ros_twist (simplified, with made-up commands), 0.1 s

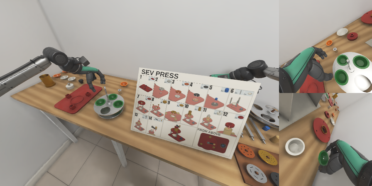R 607 -431 72, 33 -10 -94, 32 95 1, 36, tips 15 11 124, 15 81 125, 7 44 70, -10 41 62, -21 39 57. L 578 231 133, -4 -12 -99, -95 30 0, 63, tips 15 -8 124, 24 -86 125, 6 -86 125, -9 -40 66, -22 -39 59. Base. Head 0 32. Camera 149 0 437, 77 0 -64, 0 -100 0

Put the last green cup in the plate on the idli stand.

right_twist: {linear: {x: -0.037, y: 0.105, z: 0.246}, angular: {x: 0.00, y: -0.01, z: 0.27}}
right_gripper: {position: 0.021}
right_thumb: {thumb_x: 0.000, thumb_y: 0.000, thumb_z: 0.000}
right_index: {index_x: 0.000, index_y: 0.000, index_z: 0.000}
right_middle: {middle_x: 0.000, middle_y: 0.000, middle_z: 0.000}
right_ring: {ring_x: 0.000, ring_y: 0.000, ring_z: 0.000}
right_little: {little_x: 0.000, little_y: 0.000, little_z: 0.000}
left_twist: {linear: {x: 0.199, y: 0.036, z: 0.055}, angular: {x: -0.46, y: 0.15, z: 0.17}}
left_gripper: {position: 0.064}
left_thumb: {thumb_x: 0.000, thumb_y: 0.000, thumb_z: 0.000}
left_index: {index_x: 0.000, index_y: 0.000, index_z: 0.000}
left_middle: {middle_x: 0.000, middle_y: 0.000, middle_z: 0.000}
left_ring: {ring_x: 0.000, ring_y: 0.000, ring_z: 0.000}
left_little: {little_x: 0.000, little_y: 0.000, little_z: 0.000}
cmd_vel: {linear: {x: 0.000, y: 0.000}, angular: {z: 0.00}}
head: {pan: 0.00, tilt: 0.00}
